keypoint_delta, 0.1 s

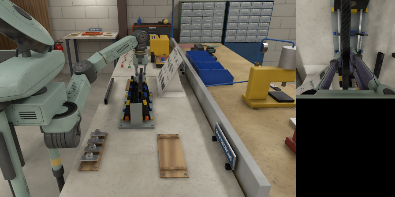R -48 445 1269, -1 100 -1, -100 -1 -1, 19. Base. Camera 643, 0 41 91, 100 1 0

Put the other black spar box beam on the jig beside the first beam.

R500510500481501500519501500 B500500500
